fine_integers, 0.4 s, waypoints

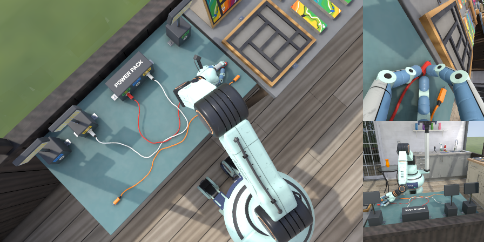R 454 -283 837, 2 -84 -54, -86 -29 42, 10, tips 0 -12 146, 12 7 147, -11 7 147. Base. Camera 292 104 1914, 10 -10 -99, -69 -73 0
45437,-28307,83697,19253,-10859,6175,1029,0,-1240,14635,1185,679,14653,-1112,744,14688,0,0,0

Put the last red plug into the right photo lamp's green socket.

45489,-28463,83420,19266,-10863,6157,0,0,-544,14346,201,184,14225,-78,35,14191,5,-9,0
